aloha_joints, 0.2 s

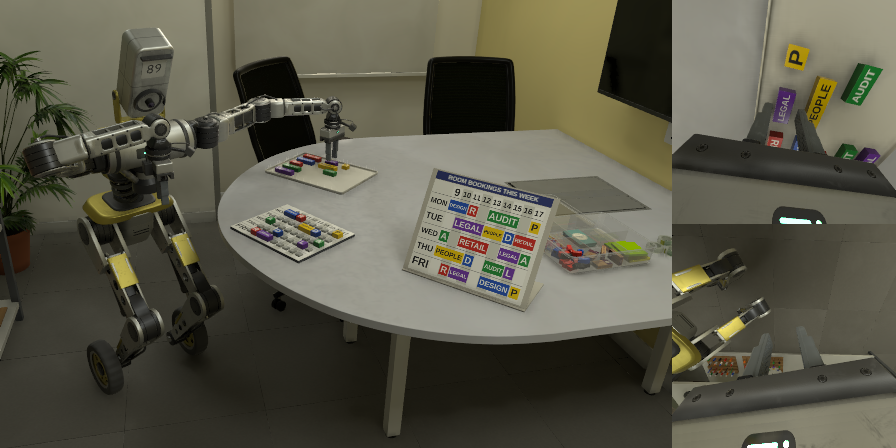R joints 115 36 -86 117 -64 97 8, 329 -98 171, 0 0 -100, 97 -25 0, 35. L joints 82 109 -83 50 -87 91 -45, 107 765 42, 0 0 -100, 24 -97 0, 33. Torso joints 226. Base. Camera 1829 -867 896, -64 63 -44, 68 73 4
[1.427, 1.902, -1.444, 0.880, -1.526, 1.594, -0.780, 0.30, 2.001, 0.622, -1.499, 2.042, -1.111, 1.689, 0.139, 0.32, 0.226, 0.000, 0.000, 0.000]

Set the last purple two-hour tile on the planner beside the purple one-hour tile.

[1.439, 1.898, -1.504, 0.876, -1.498, 1.554, -0.778, 0.30, 2.003, 0.621, -1.497, 2.040, -1.109, 1.691, 0.137, 0.32, 0.225, 0.000, 0.000, 0.000]
